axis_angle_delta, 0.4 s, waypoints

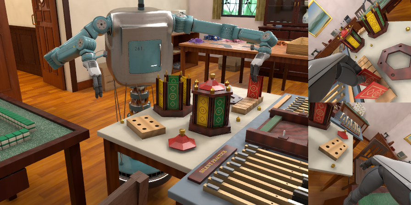R 474 -346 150, 0 0 -100, 100 0 0, 96, tips 15 -12 123, 21 106 124, 4 106 125. L 533 472 136, 0 0 -100, -51 86 0, 0, tips 15 -40 124, 21 -54 125, 4 -54 125. Base. Camera 1723 -533 544, -88 32 -34, 35 94 -1

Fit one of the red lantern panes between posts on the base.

right position: 0.0 0.0 0.0
left position: 0.0 -1.5 6.3; rotation: 0.00 -0.01 1.00 3.8; thumb: 0.1 -0.8 -0.3; index: 0.0 0.4 -0.2; middle: 0.0 0.4 -0.2
base: 0.0 0.0 0.0
